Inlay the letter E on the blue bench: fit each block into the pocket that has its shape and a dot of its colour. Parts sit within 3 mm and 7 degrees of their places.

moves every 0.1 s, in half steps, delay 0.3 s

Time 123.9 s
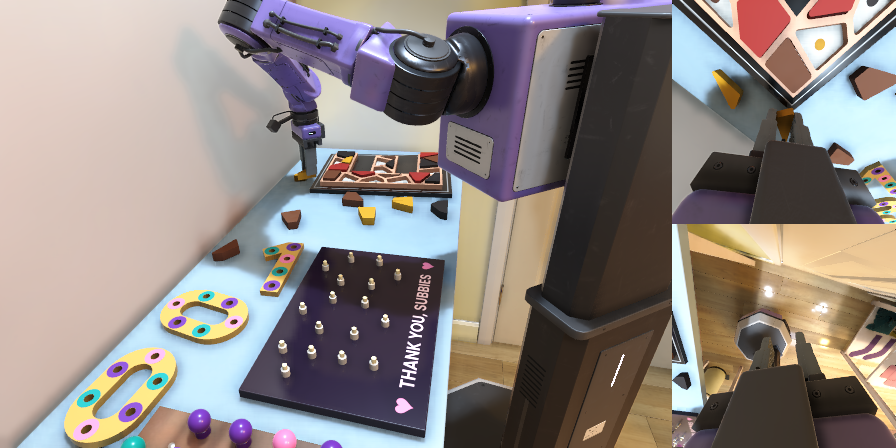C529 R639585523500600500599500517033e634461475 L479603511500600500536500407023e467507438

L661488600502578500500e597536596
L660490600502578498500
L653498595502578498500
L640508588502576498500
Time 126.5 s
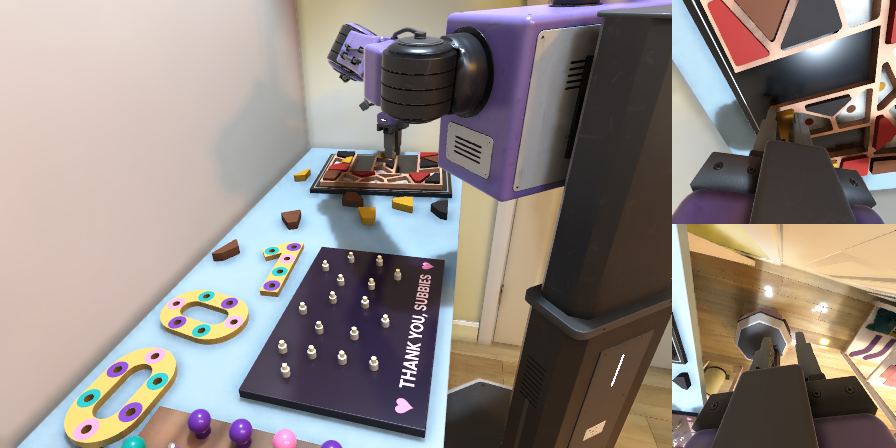C529 R639585523500600500599500517033e634461475 L535610547500600500438500422023e508527472

L500500500500500500510
L500500500500500500505
L500498500
L500484500
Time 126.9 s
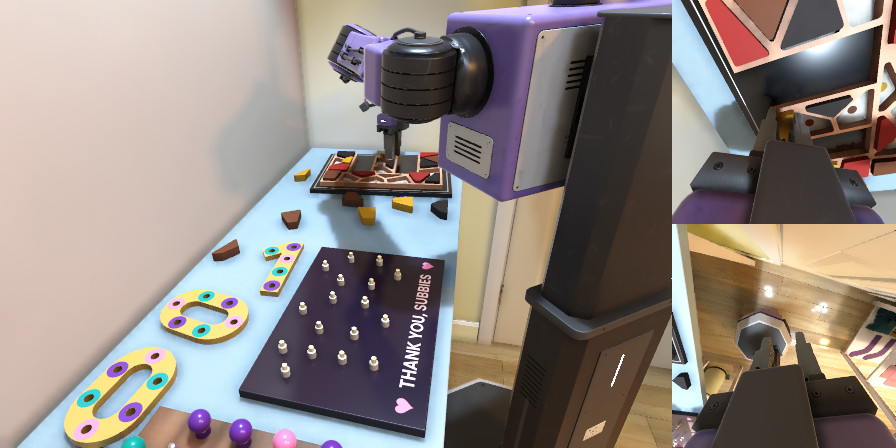C529 R639585523500600500599500517033e634461475 L535610547500600500438500422025e508528472

L498466496e486482495
L484450481500492500500e463462487
L466444461500482500500e435446474
L437450429500468500500e404430454
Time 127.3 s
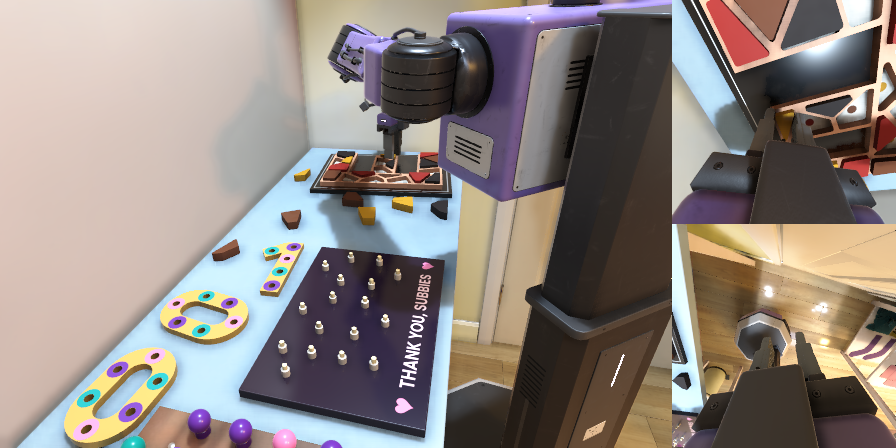C529 R639585523500600500599500517033e634461475 L535609547500600500438500422028e508527472

L415462399500456500515
L395476377498448500500
L385488364498444498500
L383496358498444498500e386442390
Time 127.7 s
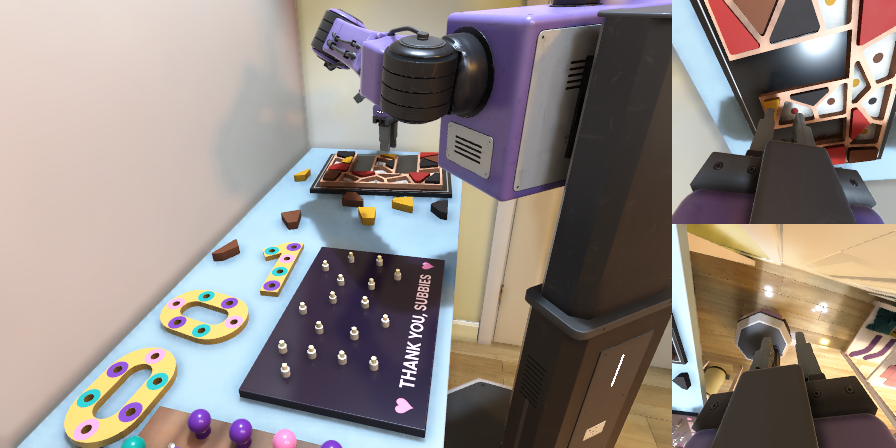C529 R639585523500600500599500517033e634461475 L530602541500600501445500416028e500520469

L383500358498444498500e393454379
L383502358498444498500e402464372
L383502358498444500500e412474365
L381502356498444500500e419484355
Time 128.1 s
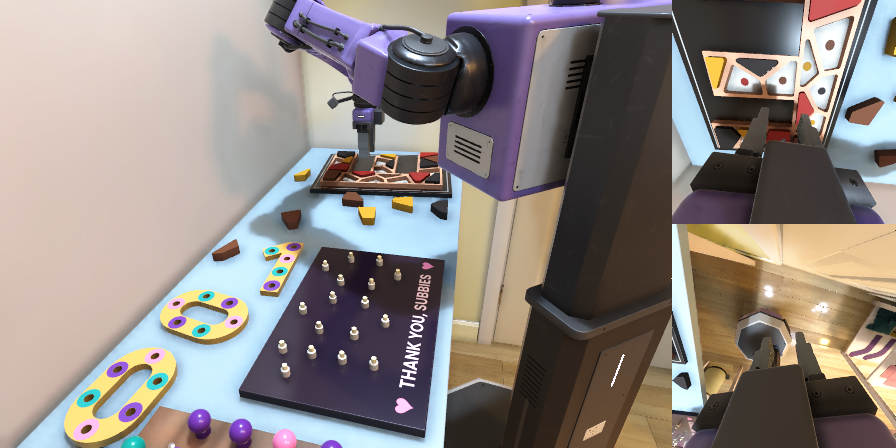C529 R639585523500600500599500517033e634461475 L513599522500600501471501404043e482509456

L383502356498444500500e428496346
L383504356498442500500e435510333
L383504356498442500500e446528326
L383504358498442500500e457552315
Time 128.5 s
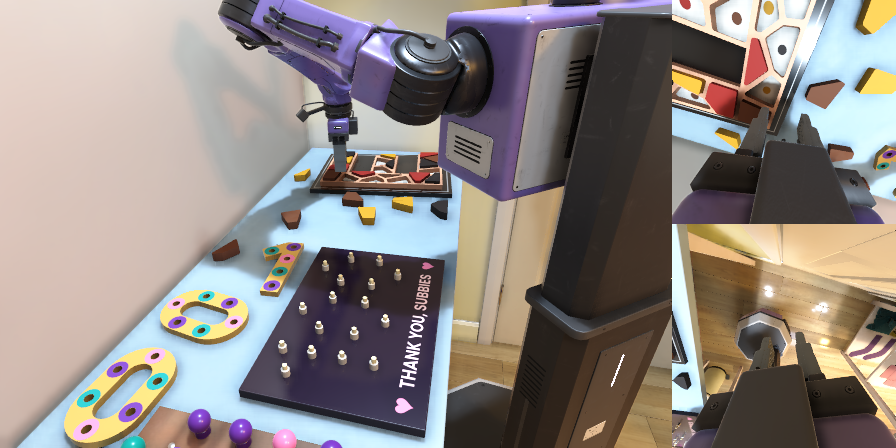C529 R639585523500600500599500517033e634461475 L495599501500600501499501400043e467504436

L385504360498444498500e471588306
L401504376498452498500e486624319
L418506395498460498500e506672337
L432506412498466500500e528696367
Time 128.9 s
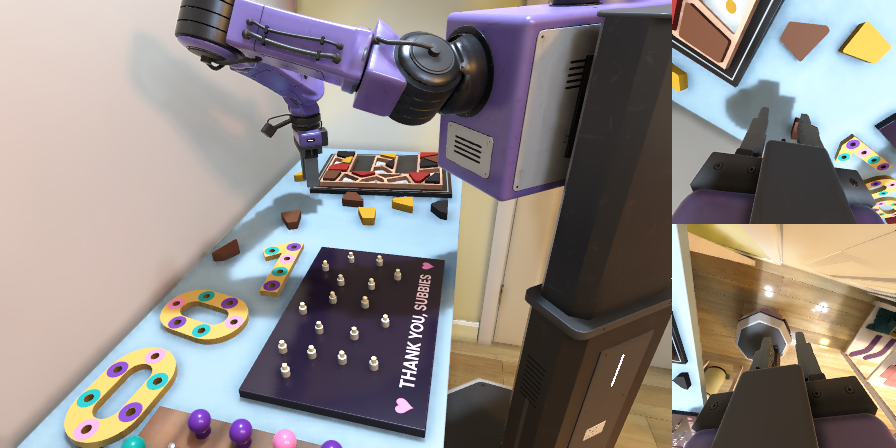C529 R639585523500600500599500517033e634461475 L477599480500600501529501404043e458507410

L430508412498466500500e552698387
L415506397498458500500e573674395
L399510380496450500500e584638404
L392520371496446502500e583602416
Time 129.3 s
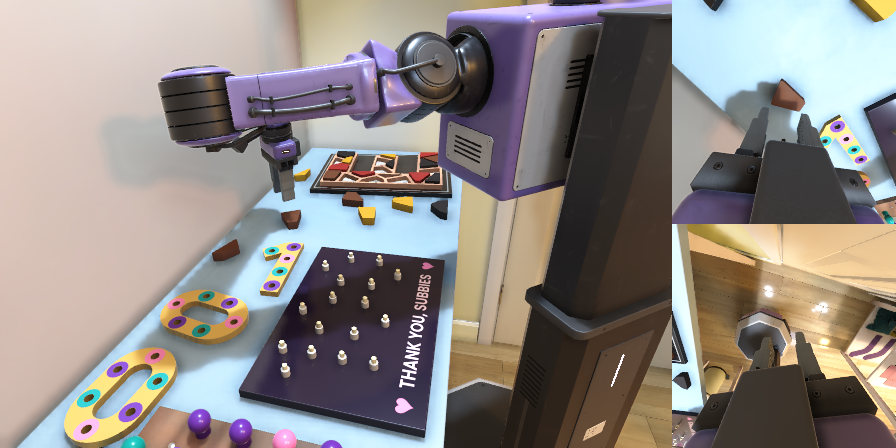C529 R639585523500600500599500517033e634461475 L464600464501600501549501413043e457529382

L401530380496448502500e573572435
L423542402496456502500e558550453
L446548431496468500500e542536472
L470548460496480500500e527526486
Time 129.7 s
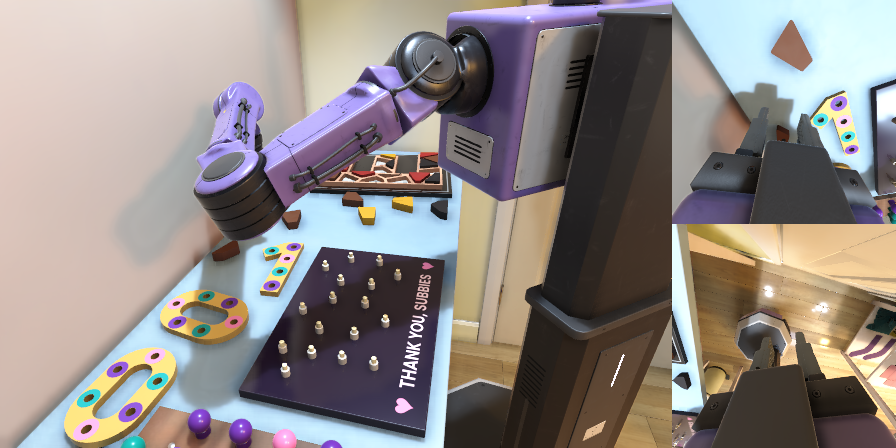C529 R639585523500600500599500517033e634461475 L450601448501600502568501427043e468553367

L486542479
L493532493
L498520496
L500512498
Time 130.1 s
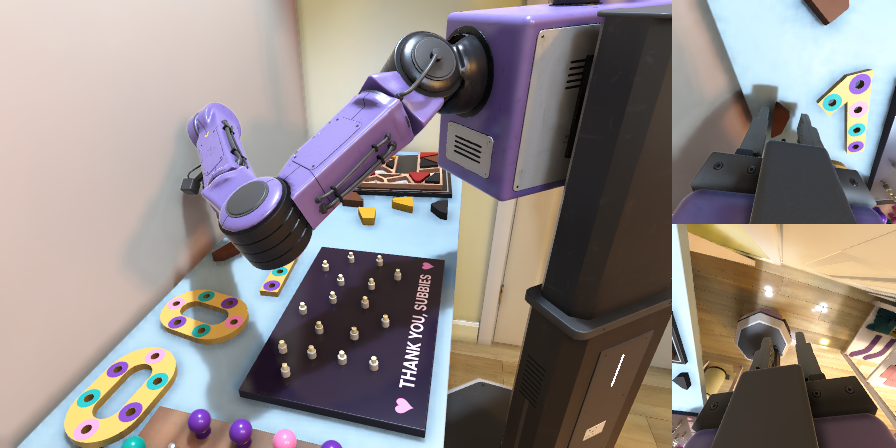C529 R639585523500600500599500517033e634461475 L442608438501600501580500439043e476560361

L500506500
hold
hold
hold
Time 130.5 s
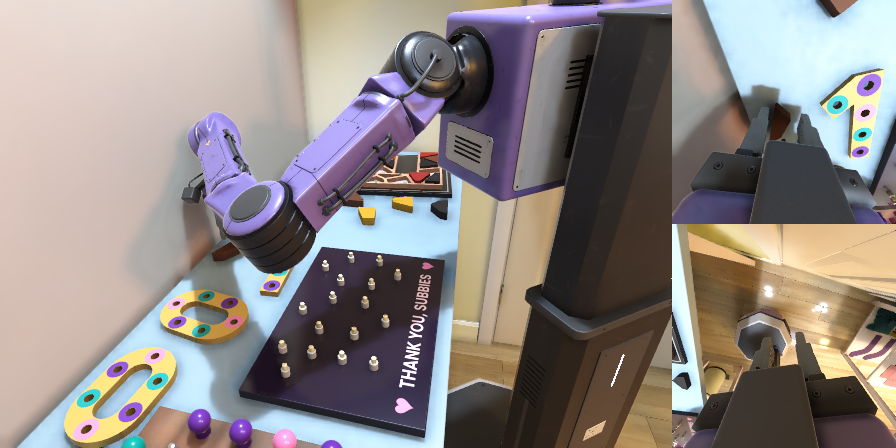C529 R639585523500600500599500517033e634461475 L441611437500600500580500440043e477562361

L500510500
L498520502
L498522502
L498516502500500500460
L500506500500498500460
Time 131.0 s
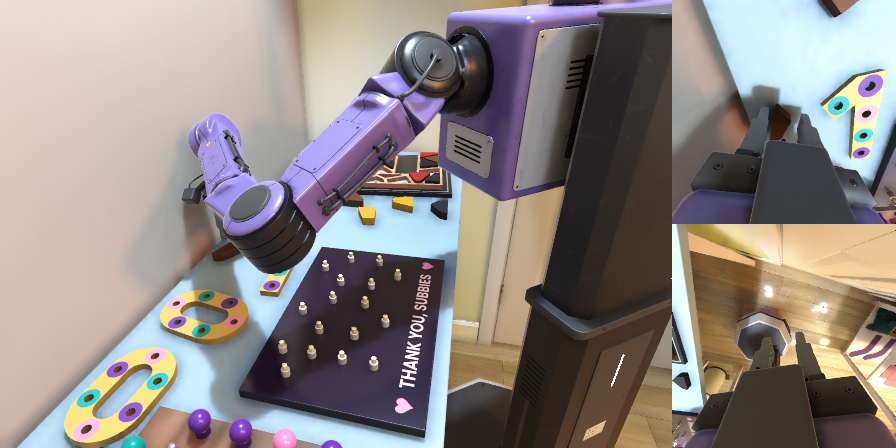C529 R639585523500600500599500517033e634461475 L441612437500600500580500440043e477562362

L500502500500500500460
hold
hold
hold
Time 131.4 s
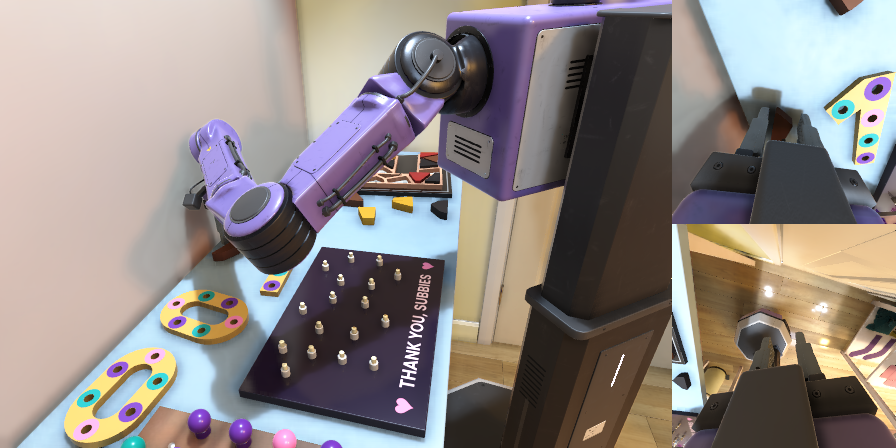C529 R639585523500600500599500517033e634461475 L441614437500600500580500441043e477562362

L500500500500500500474
hold
L500496500
L500476500e498498500
L502454504
L510440519500496500500
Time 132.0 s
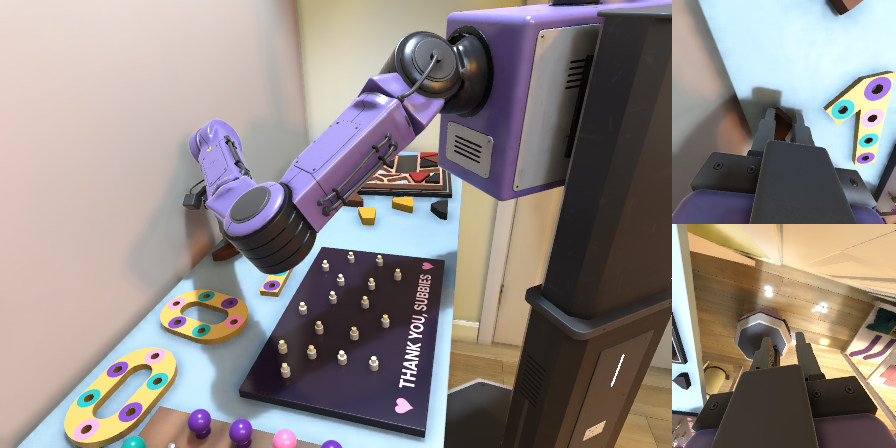C529 R639585523500600500599500517033e634461475 L441614437500600500580500440026e477562362

L522438542500494500500
L539446581500490500500
L554458612500488500500e422420569
L559470621500486500500
